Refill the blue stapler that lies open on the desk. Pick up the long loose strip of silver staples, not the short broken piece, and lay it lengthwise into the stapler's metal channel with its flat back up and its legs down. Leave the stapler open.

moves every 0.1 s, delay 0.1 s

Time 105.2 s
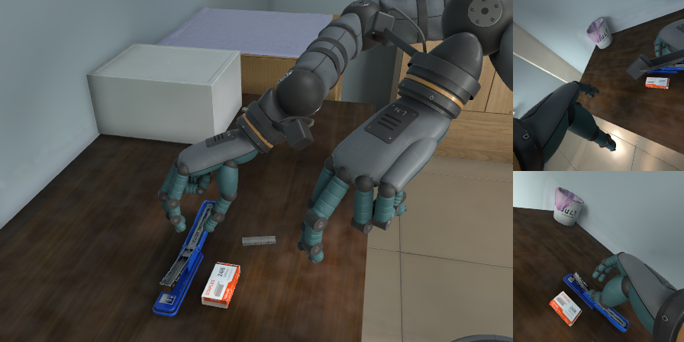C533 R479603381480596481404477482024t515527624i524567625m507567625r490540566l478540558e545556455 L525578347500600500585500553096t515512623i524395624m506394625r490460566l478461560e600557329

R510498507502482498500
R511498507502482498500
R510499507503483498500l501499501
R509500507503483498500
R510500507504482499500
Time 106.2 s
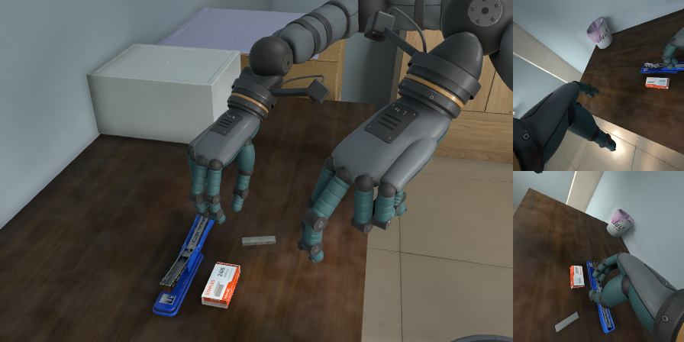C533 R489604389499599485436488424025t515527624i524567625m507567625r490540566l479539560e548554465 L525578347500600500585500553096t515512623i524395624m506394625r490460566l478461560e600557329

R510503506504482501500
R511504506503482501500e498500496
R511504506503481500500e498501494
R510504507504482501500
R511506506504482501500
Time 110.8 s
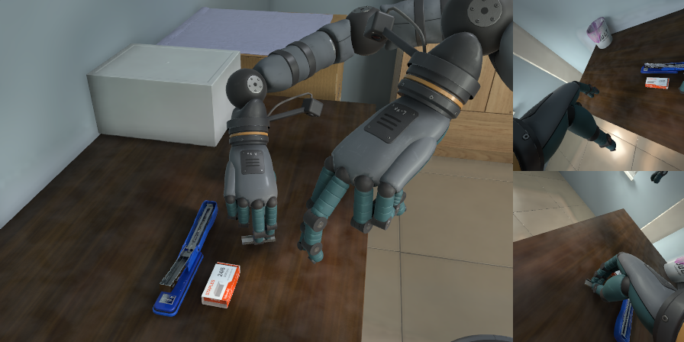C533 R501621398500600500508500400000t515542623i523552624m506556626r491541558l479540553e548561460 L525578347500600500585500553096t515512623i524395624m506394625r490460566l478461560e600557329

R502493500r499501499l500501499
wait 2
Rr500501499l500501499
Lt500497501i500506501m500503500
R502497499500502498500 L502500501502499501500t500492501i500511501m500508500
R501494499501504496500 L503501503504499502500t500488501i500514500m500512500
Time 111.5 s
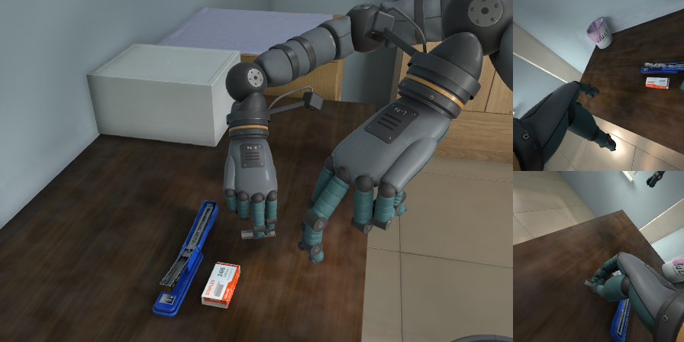C533 R501619398500600500507500400000t515542623i523552624m506556626r490542556l478542551e548561461 L525578347500600500585500553096t515511624i524399625m506396625r490460566l478461560e600557329

R500491499502505495500e497494492 L503503504507498503500t500488500i500512500m500512500
R500490500502507493500e496493491 L504505506509498504500t500489500i500512500m500512500
R501488500502510490500 L504506507511497505500t500488500i500513500m500512500
R500487499502512487500 L504506507514496506500t500486500i500512500m500512500
R500486498502513487500 L503506507515496507500t500488500i500512500m500512500
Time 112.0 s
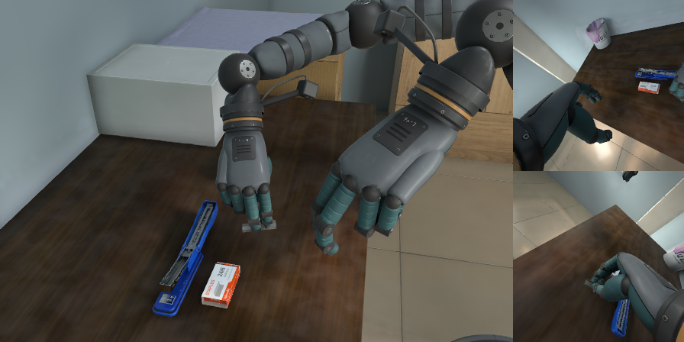C533 R501614398515599502493503400000t515542623i523552624m506556626r490542556l478542551e546557457 L525581351493598517582497557058t515491624i524421625m506416625r490460566l478461560e603564327

R500487499502513487500 L503507507514496507500t500490500i500511500m500512500
R501488499501513487500 L503506506514495507500t500491500i500505500m500512500
R501489499500512487500 L502506506515495507500t500492500i500503500m500505500
R501490499499512487500 L502506506515496507500t500497500m500504500
R501490499499513487500 L502506506514496507500m500501500
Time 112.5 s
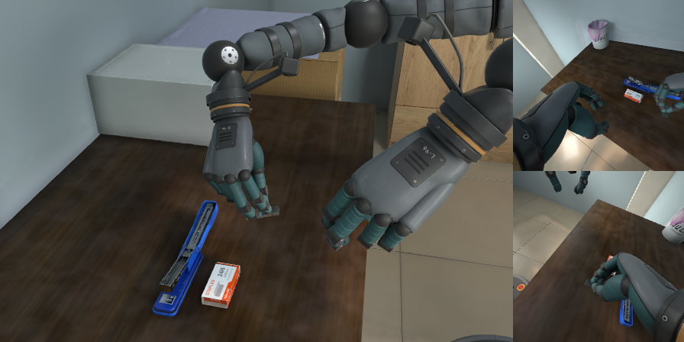C533 R501608397540592497471509405000t515542623i523552624m506556626r490542556l478542551e545556452 L525584355477588542578491562029t515476624i524432625m506431625r490460566l478461560e609576325

R501490499499513487500 L502505506514496508500t500494499i499504499m500505499r500500499l501500499e513515496
R501490500498513487500 L501505506514496508500t500498500i500501500m501501500r500499500l501500500e514511492
R502491500497512487500 L501505506514496507500t500495499i500502499m500502499e514510493
R503491499497512487500 L501506507514496507500t500501500i500498500m500498500r500500501e514511495
R503491499497512487500 L501505507514496508500e514515499
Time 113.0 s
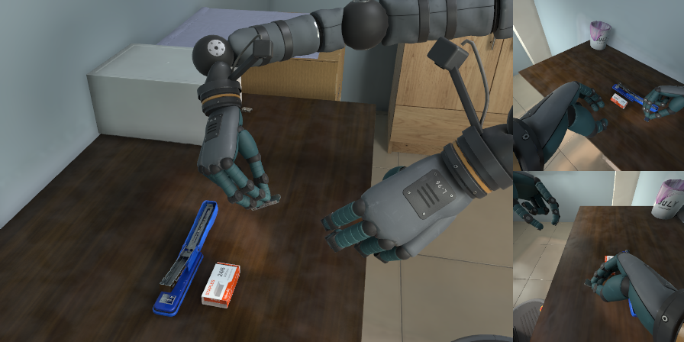C533 R501602396559578481452516414000t515542623i523552624m506556626r490542556l478542551e544556450 L525586360462570561575484564021t515471624i524435625m506435625r490459566l479461560e617583322

R503492500496513487500 L501505507514496508500
R503491499495513488500 L500505507514496508500
R503491499495512488500 L500505507514496508500
R504491499495512488500 L499505507514495508500e512514507
R504491498494513488500 L499504507514495508500e511511504
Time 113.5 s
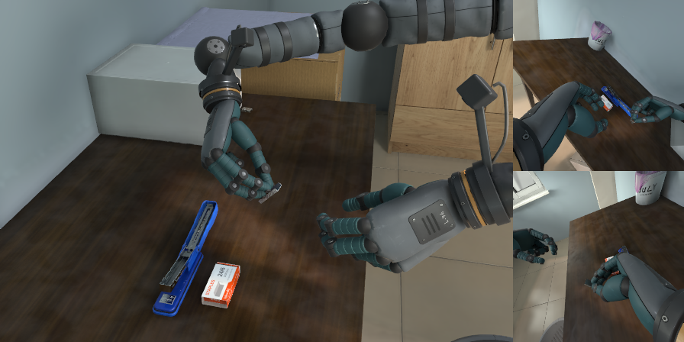C533 R502597395569560460437523426000t515542623i523552624m506556626r490542556l478542551e546558455 L523589364448545573573478565025t515473624i523433625m506433625r490460566l479461560e625593326

R505491498493513488500 L499504508514496508500e510513509
R505491498493513489500 L498505509514496508500e509516515
R505491497493513489500 L497504509514496509500
R505491496492512489500 L497504509514496509500
R506491495492512490500 L496503509513496508500
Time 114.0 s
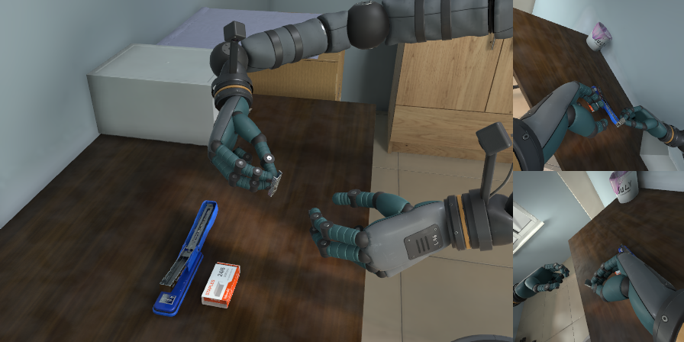C533 R503592392567537436426529439000t515542623i523552624m506556626r490542556l478542551e550561466 L521590369438515577571472564025t515473624i523433625m506433625r490460566l479461560e630602334

R507491494492512490500 L495503510513496508500
R507492494492511492500e509510513 L495502509511496507500
R507494493493509494500e509511510 L496502508509497506500
R507496492496505496500e505507504 L496501507506498504500
R507496492498502498500e502503501 L495500507
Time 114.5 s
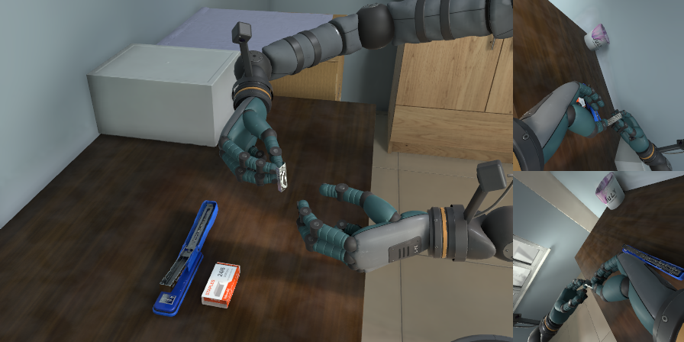C533 R506587389557517420420533450000t515542623i523552624m506556626r490542556l478542551e555564474 L518591374432491573571468562025t515473624i523433625m506433625r490460566l479461560e631606346

R506498494e501503499 L496499505501499500500
R504499496500501500500 L498498503
hold
hold
hold
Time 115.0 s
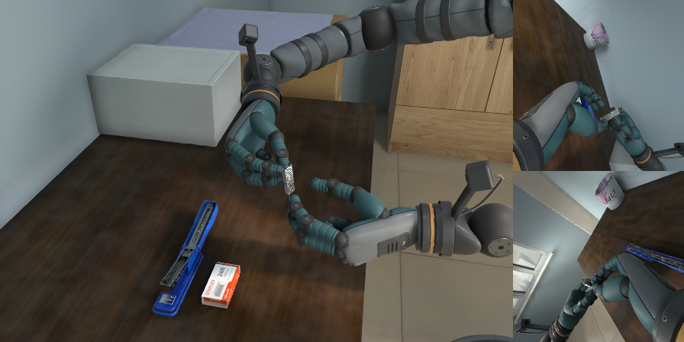C533 R507586386556516419419534451000t515542623i523552624m506556626r490542556l478542551e556565474 L516590376432490572571467562025t515473624i523433625m506433625r490460566l479461560e630606348

hold
hold
L503499500
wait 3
L499499503501499500500
L496499507501498500500e494499509
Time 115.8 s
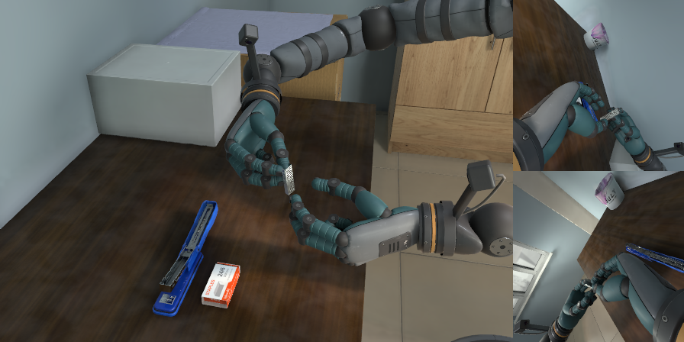C533 R507586386556516419419534451000t515542623i523552624m506556626r490542556l478542551e556565474 L516590376431490572571467562025t515473624i523433625m506433625r490460566l479461560e630606349

L495499510501498500500e492498510
L494499509501498500500e491498510
L495499507e492497506
L497498504t500498500i500501500m500502500e493497501
L499499502t500496500i500504500m500504500e495497498
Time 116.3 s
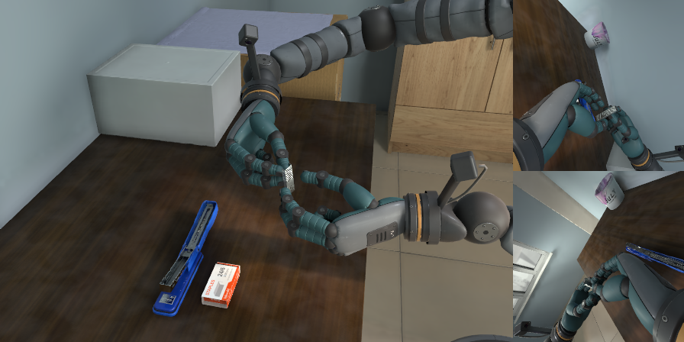C533 R507586386556516419419534451000t515542623i523552624m506556626r490542556l478542551e556565474 L512590381429489570569466564025t515473624i523433625m506433625r490460566l479461560e627605353

L500499501m500504500e496497497
L501499500t500497500i500504500m500504500
Lt500497500i500504500m500504500
Lt500497500i500504500m500504500
Lt500497500i500504500m500504500
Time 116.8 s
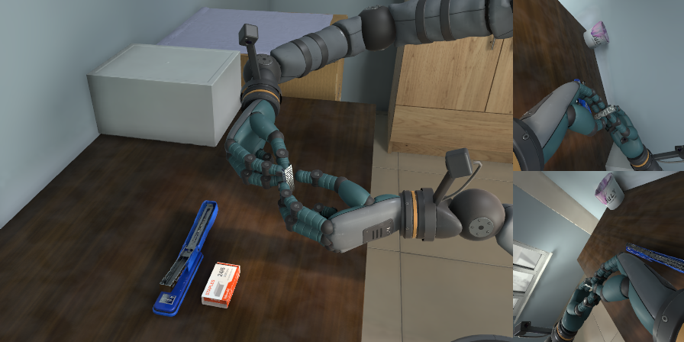C533 R507586386556516419419534451000t515542623i523552624m506556626r490542556l478542551e556565474 L512590381429489570569466564013t515468624i524439625m506439625r490460566l479461560e626605352

Lt500497500i500504500m500504500
Lt500497500i500504500m501500500
Lt500497500i500501500m500499500
Lt500498499m500502499r500500499
Lt500494498i499503499m499505499r500500498l500500498
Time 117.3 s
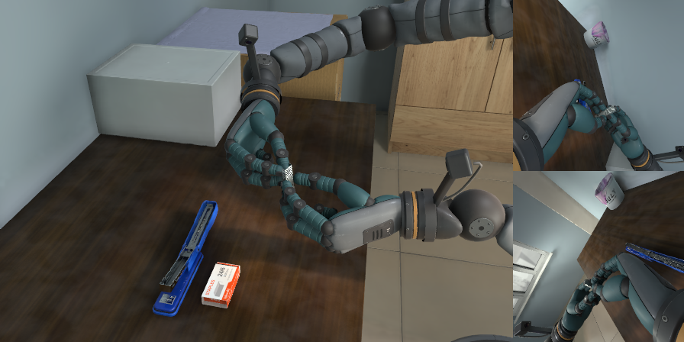C533 R507586386556516419419534451000t515542623i523552624m506556626r490542556l478542551e556565474 L512590381429489570569466564008t515465624i524442626m506441625r490460566l479461560e627605352

Lt500495498r500500497
Lt500496499m500503499r500500497l500500497
Rm499493496r500501500 Lt500498500i500503499r500500497
Ll500500498
Rt501507498m500497499 Lt500498500m500502500r500499498l500499498
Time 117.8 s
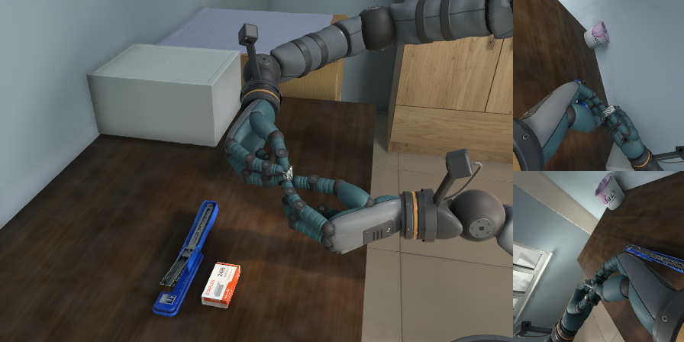C533 R507586386556516419420534451000t515543623i523553624m506552624r490543556l478542551e556565474 L512590381429489570569465564000t515459623i523444625m506445624r490460562l479461556e627605352

Rt500503499i501500500m501500500r500500501l500500501
Rr500499502l501499502 L502498502i499503499
Rm500499500r500499503l501499502 Lt500498499i499504499m500503499
R502500499l501499502
Ri499499500
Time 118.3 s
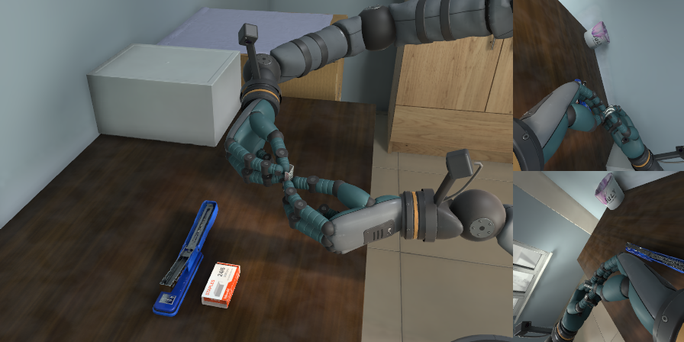C533 R507586386556516419420534451000t515542623i524553624m507552624r490542559l479541553e556565474 L512590381429489570568465564000t515459623i523445625m506446625r491459561l479460555e627605352

R502499500l500500501 L501499500
hold
Rr500500501 L502499500500500500500
hold
hold
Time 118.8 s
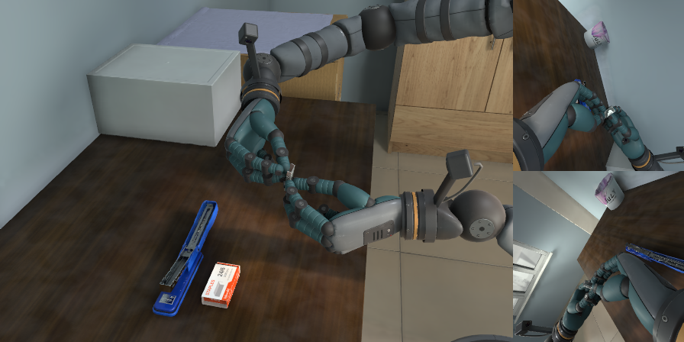C533 R507586387556516419420534451000t515542623i523553625m506552625r490542560l478541554e556565475 L512590381429489570568465564000t515458622i523446625m506447624r491459561l479460555e627605352

hold
L500499501
hold
L500499501e496497496
L500499502e495497494
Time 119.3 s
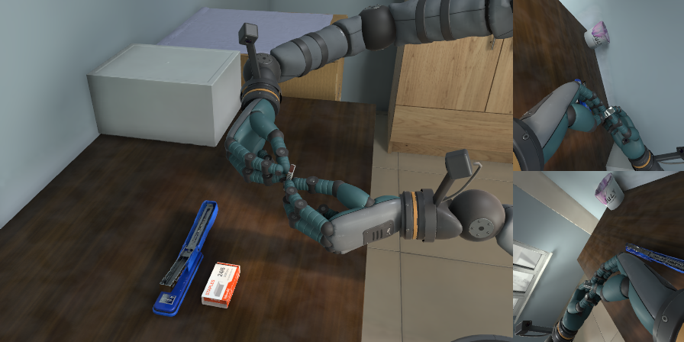C533 R507586387556516419419534451000t515543623i523553625m506552625r490542560l478541554e556565475 L512590381429489570568465564000t515458622i523446625m506447624r491459561l479460555e626605352

Le496497496
L501498502
hold
hold
L502498502e497498498
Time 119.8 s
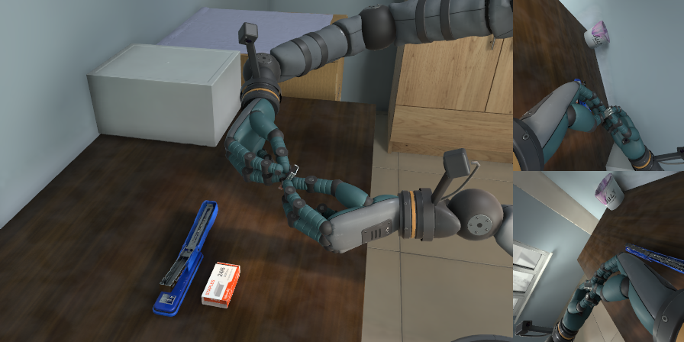C533 R507586387556516419419534451000t515543623i523553625m506552625r490542560l478541554e556565475 L512590382429489570568465564000t515458622i523446625m506448624r491459561l479460555e626604351

L502497503e497498497
R502500498 L503497504t500501501i500501500m500498500r499500501l500501501e497498498
L503497505t500506501i500497500m500495500r500500502l500500502e498498498
L503497505t500509502i500495500m500492501r500501505l500500502e497498499
L502497504l500500502e497498499
